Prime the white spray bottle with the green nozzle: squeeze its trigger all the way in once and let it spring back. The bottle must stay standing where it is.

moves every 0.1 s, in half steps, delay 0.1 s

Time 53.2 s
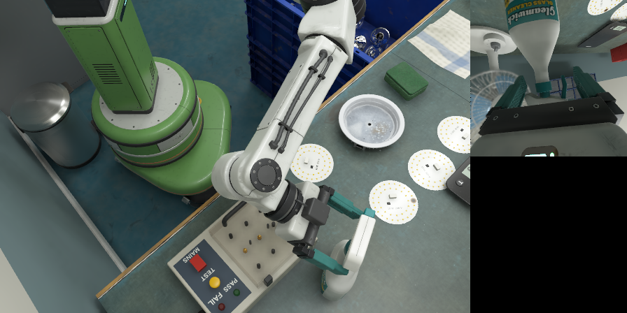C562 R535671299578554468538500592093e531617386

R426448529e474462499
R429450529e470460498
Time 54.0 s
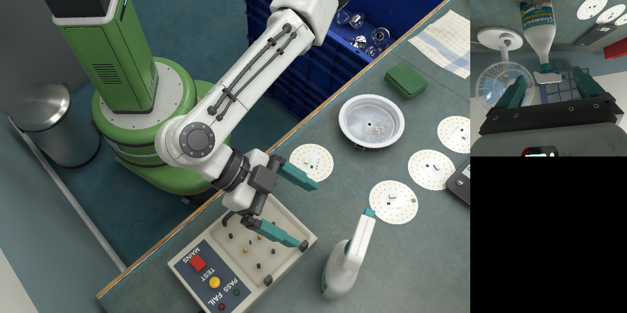C562 R516658307578554468538500593093e524607385

hold
hold
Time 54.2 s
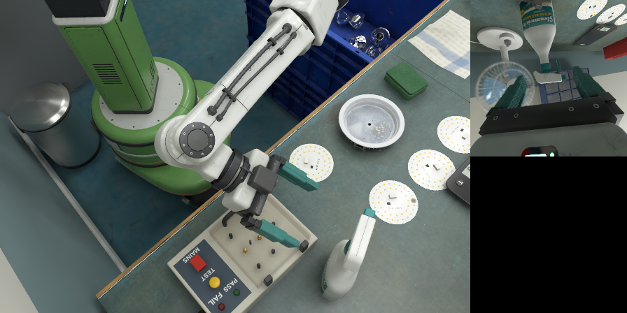C562 R516658306578554468538500593093e524607385

hold
hold
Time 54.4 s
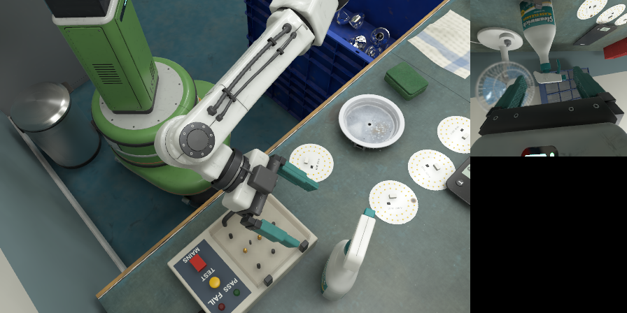C562 R516658306578554468538500593093e524607385

hold
hold
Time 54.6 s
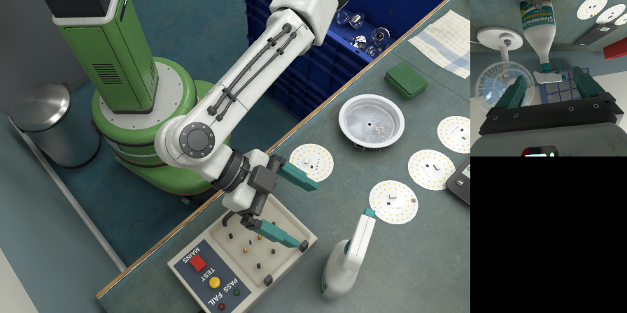C562 R516658306578554468538500593093e524607385

done
